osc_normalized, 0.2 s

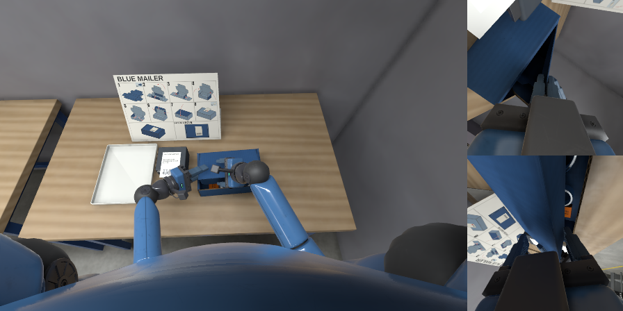R 437 33 127, 38 49 -78, -89 -1 -45, 73. L 451 97 122, 53 -81 -27, 43 -2 90, 8. Base. Head -2 61. Camera 95 -3 876, 48 -2 -88, -3 -100 0

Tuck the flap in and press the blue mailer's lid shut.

[-0.054, -0.004, -0.052, 0.016, 0.092, 0.015, -0.61, -0.010, 0.001, -0.034, -0.002, -0.081, -0.010, 0.99, 0.000, 0.000, 0.000, 0.000, 0.000]
